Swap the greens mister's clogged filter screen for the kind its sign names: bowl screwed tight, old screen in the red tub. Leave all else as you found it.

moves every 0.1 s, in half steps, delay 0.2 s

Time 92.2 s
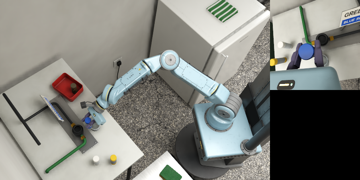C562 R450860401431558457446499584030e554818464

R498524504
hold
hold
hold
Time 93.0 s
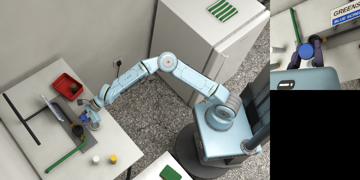C562 R445865405429558461451499587030e552821463

R462518477
R481528489
R495530497
R498532499
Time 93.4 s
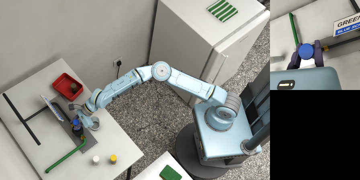C562 R436867400429558461451499587030e545830455

R500528500
R500528500
R500522500
hold
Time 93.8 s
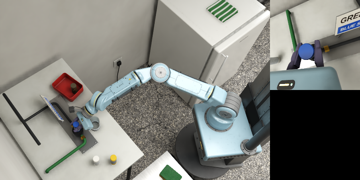C562 R435873399429558460451499587030e544833455

hold
R500512500
R500508500503500499518
hold
hold
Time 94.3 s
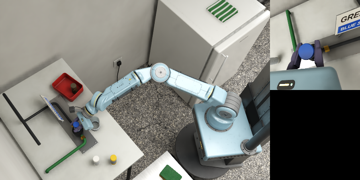C562 R436873400428557460451499587030e544834455

R500498500500500500500
hold
hold
R499488506
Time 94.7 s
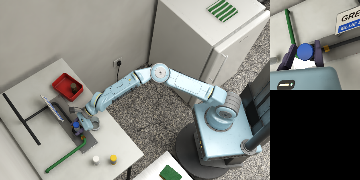C562 R435874400429558461451499587048e544834455

R500472513500502500500
R519454524501512498500
R541448529501524498500
R551466528501526498500
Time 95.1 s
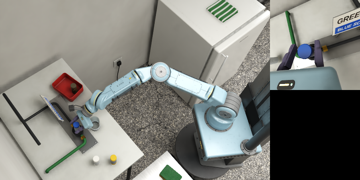C562 R436870402428558462453499588048e545833455

R546492528501524498500
R541506525501522498500
R544504524501522498500e535424453
R545504527499522497500e532442467
